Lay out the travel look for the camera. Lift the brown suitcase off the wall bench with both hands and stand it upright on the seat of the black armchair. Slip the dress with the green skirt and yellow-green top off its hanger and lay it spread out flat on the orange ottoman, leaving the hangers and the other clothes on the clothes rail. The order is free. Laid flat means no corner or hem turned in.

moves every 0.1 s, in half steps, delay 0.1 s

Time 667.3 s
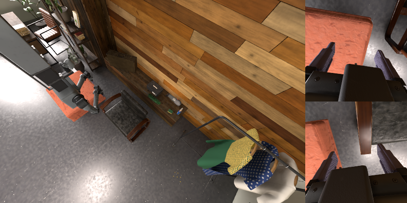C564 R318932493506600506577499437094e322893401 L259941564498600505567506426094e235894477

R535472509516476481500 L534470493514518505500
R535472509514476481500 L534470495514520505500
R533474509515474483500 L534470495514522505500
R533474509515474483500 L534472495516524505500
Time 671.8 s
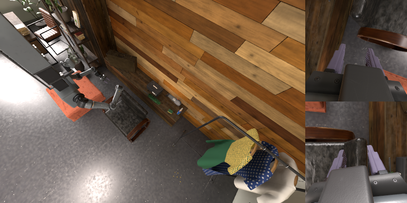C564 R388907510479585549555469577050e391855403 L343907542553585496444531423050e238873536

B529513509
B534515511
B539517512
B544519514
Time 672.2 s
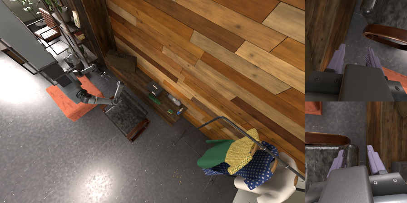C564 R391907528478585548553469579050e396855420 L345907559553585497447531421050e240873548

B548521515
B552523516
B555525517
B558526518
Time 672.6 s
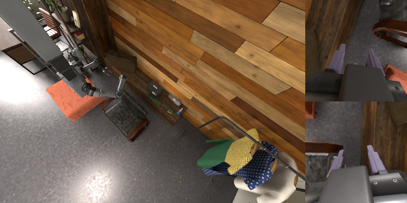C564 R394907556475585547549469582050e405855447 L347907585553585500451531419050e243873568

B560527519
B562528520
B563528520
B564529520
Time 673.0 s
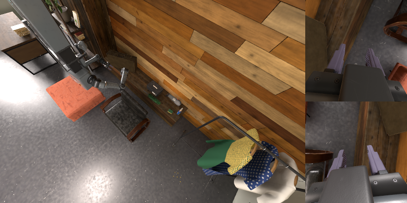C564 R396907592473585545544469584050e413855483 L347907618553585503456531416050e244873594

B565529521
R500500500 B565529521
B564529520
B563528519
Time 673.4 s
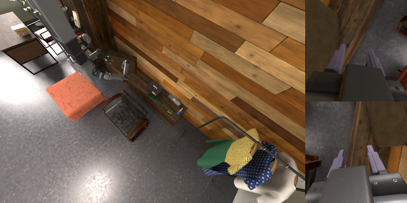C564 R396906630470585544538469587050e420855522 L345907652553585507461531413050e244873622

B561527519
B558526519
B556525518
B553524516
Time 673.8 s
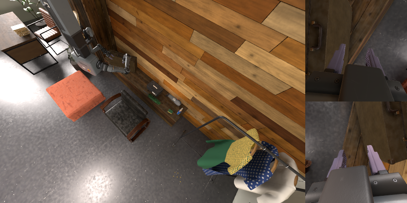C564 R394906665467585542533469589050e424855559 L342907684552585510466531411050e242873648

B549522515
B545520514
B540517513
B536515511
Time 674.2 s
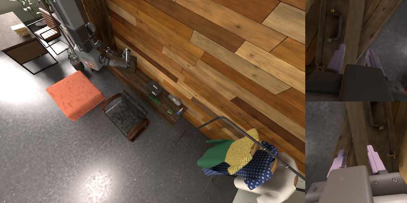C564 R390906692465585540529469590050e425855590 L337907710552585512470531410050e240873670

B531513510
B525511508
B519509506
B514506504
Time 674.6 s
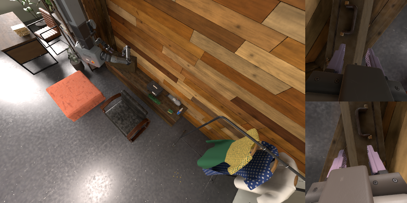C564 R388906709464585539527469591050e426855609 L334906725551585514473531409050e238873683

B508504503
hold
hold
hold
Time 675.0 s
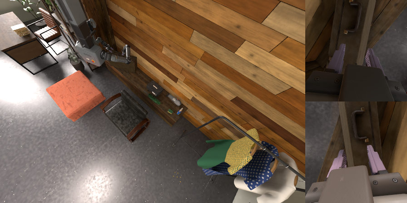C564 R387906713464585539526469591050e425855614 L333907728551585514474531409050e237873687

hold
hold
hold
hold
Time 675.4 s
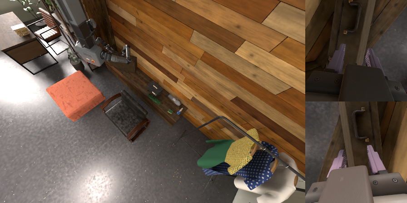C564 R387906712464585539526469591050e425855614 L333907728551585514474531409050e237873687

hold
R487524517500500500497 L527524506500500500497e507494509
R473548532500502500500 L551548512500502500500e523494510
R465556539 L559556515e538504503
R467556539500502500500 L561556513
